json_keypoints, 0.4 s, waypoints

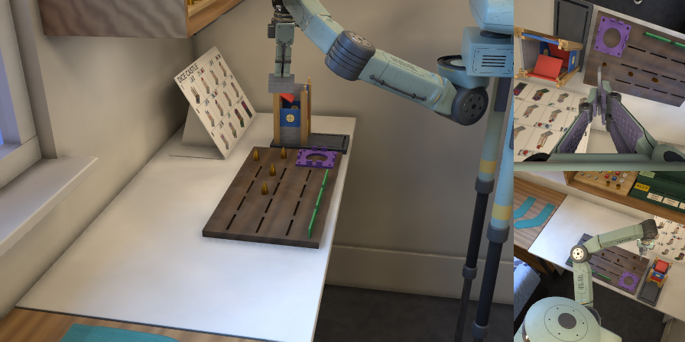R 720 -103 290, 6 1 -100, -25 97 0, 4. Base. Camera 410 1566 770, 21 -88 -43, -98 -22 -3
{"arm": {"points": [713.6, -104.1, 410.2, 723.3, -114.1, 290.4, 717.4, -90.9, 290.3]}, "base": [0.0, 0.0, 0.000]}

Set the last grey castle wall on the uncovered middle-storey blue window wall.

{"arm": {"points": [702.1, -194.9, 406.9, 709.9, -204.7, 287.1, 710.1, -184.7, 287.1]}, "base": [-0.1, 0.0, 0.000]}
